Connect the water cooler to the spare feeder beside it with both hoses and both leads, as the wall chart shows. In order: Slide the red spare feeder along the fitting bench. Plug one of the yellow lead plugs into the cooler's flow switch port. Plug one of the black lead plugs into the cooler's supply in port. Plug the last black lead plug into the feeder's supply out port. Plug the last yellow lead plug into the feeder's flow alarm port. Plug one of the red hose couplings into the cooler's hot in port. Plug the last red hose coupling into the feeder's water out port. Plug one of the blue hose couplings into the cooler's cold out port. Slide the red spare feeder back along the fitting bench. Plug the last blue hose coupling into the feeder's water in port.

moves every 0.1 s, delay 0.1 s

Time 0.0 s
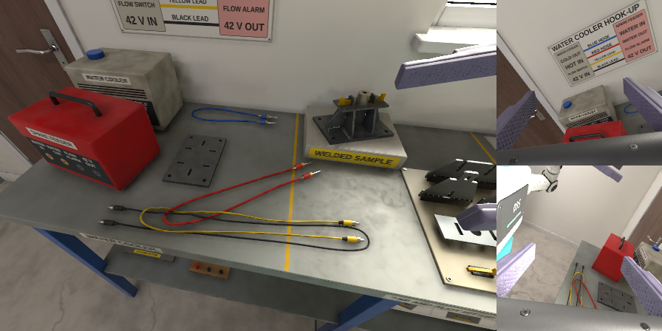C546 R537527285402521507502477597128e615584258 L422492315505515599594531490128e367537242 E495546

hold
R500497500 L500497500
R500490500e500490500 L500490500e500491501
R500482500e499482499 L500482500e500482499
R500478500e499478499 L500478500e500477499
R500478500e500478500 L500478500e500477500
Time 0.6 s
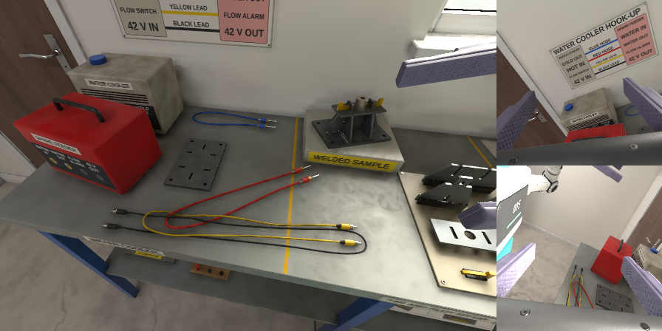C546 R537527285402521507502477597128e615585259 L422492315506515599594531490128e367538242 E495546

R500481500e499481499 L500481500e499480498
R500488500e499488499 L500488500e499487497
hold
hold
hold
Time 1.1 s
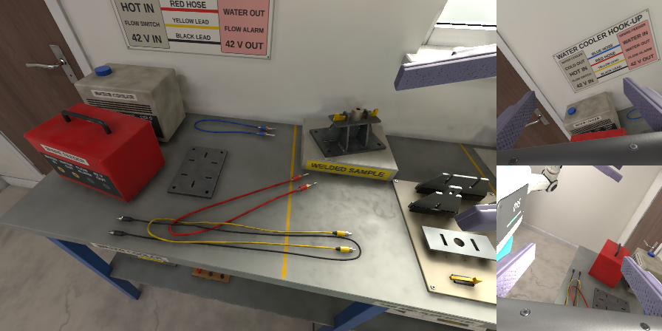C546 R537528285402521507502477597128e615584258 L422493315505515599594531490128e367537242 E495546

hold
hold
R501502506499503499491
R503505513498507497472
R504509521497511495500
R505512527496515494460
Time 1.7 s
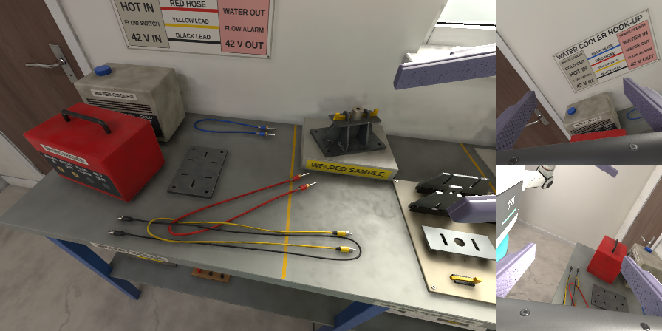C546 R538528288403523512506478597118e616584258 L422492315506515599594531490128e367537242 E495546

R507515534495520493472
R509518540494523491470
R510519543493524491500
R510519543492524491484
R510519543492525492500
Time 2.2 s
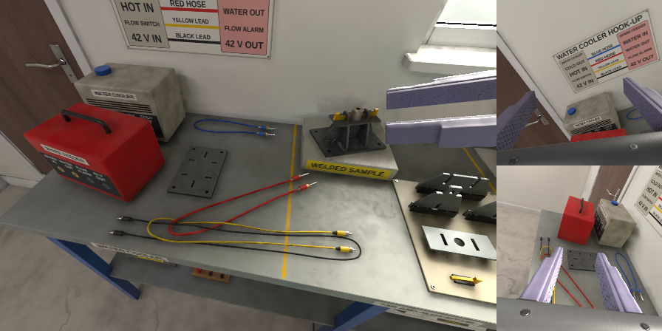C546 R542537307418539542539485591049e624576253 L422492315506515599594531490128e367537242 E495546

R510518544491525493495e518461502
R511518544490525495500e512460510
R512518544490525496500e500473524
R511518543490525496500e487489539
R510518542490524497500
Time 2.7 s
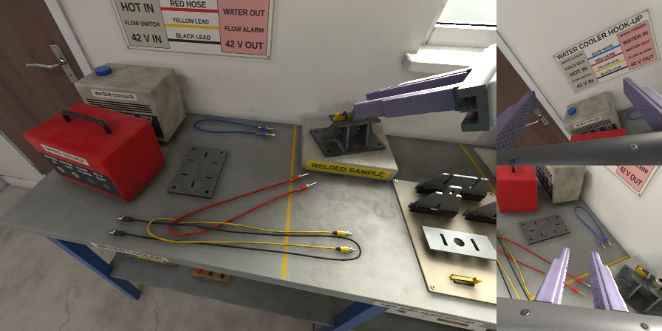C546 R548548331448558563574493567030e630558257 L422493315505515599594531490128e367537242 E495546

R508516537490521498500
R507513530492518498500
R505510521494513498500
R503507514496509498500
R501503508498505499500
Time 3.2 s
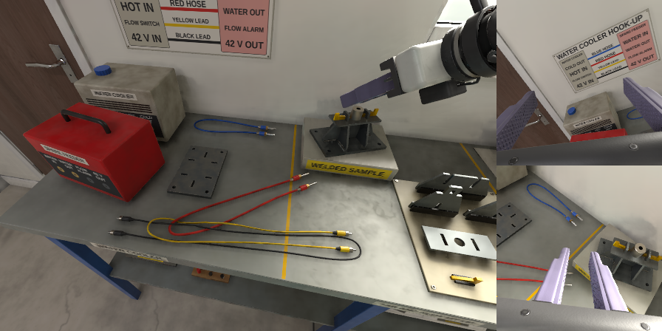C546 R552556349475571566593498538030e619557276 L422492315505515599594531490128e367536242 E495546

hold
hold
hold
B500500502
B500500507
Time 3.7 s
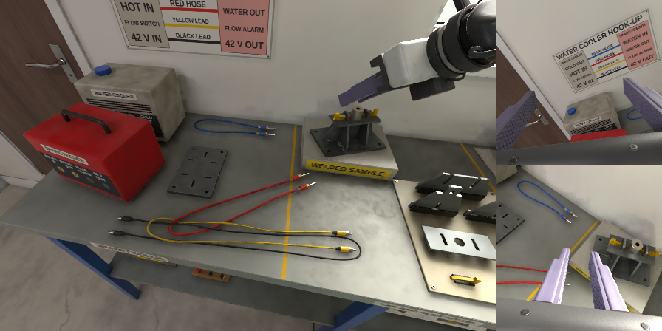C546 R552556351478572566594498534030e617556279 L422492315506515599594531490128e367537242 E495546

R500500500 B500500514
B499500522
B499500530
L499500499 B499500538
R499500500 B499500544
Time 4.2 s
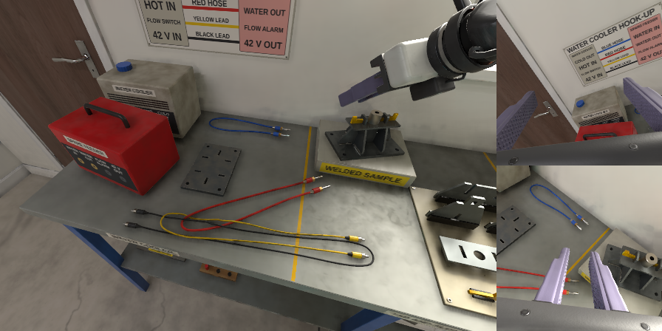C546 R552556351478572566594498534030e618556277 L422492315506515599594531490128e367537244 E495546

B499500550
B499500557
L500500499 B498500562
R499500500 B498500567
R499499500 B498500571
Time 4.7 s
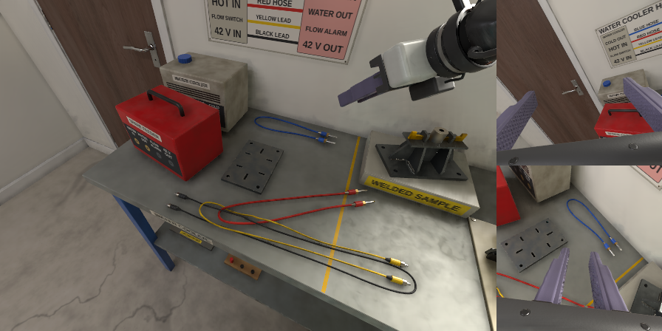C546 R552557351478572566594498534030e619556276 L422492314506515599594531490128e368537245 E495546

B498500575
B498500578
B498500581
B498499582
R500500500 L499500500 B498499583
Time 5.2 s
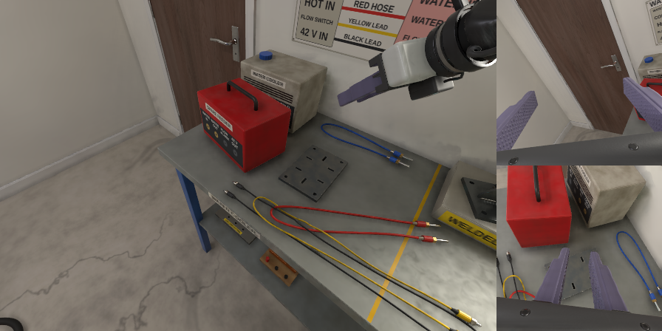C546 R552556351478572566594498534030e619556276 L422492314506515599594531490128e368537245 E495546

B498500583
B498500582
B498500581
B498500579
B498500576
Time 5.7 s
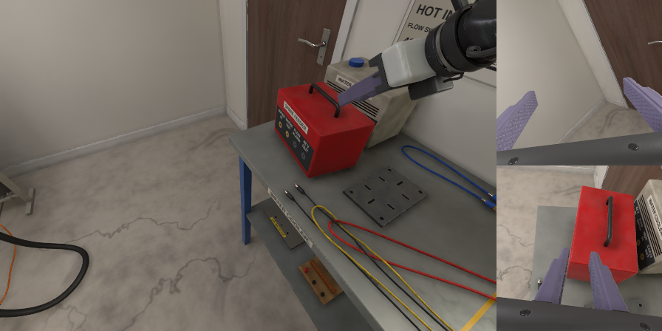C546 R552556351478572566594497534030e619556276 L422492314506515599594531490128e368537245 E495546

L500500500 B498500573
B498500569
B498500564
B499500558
B499500553
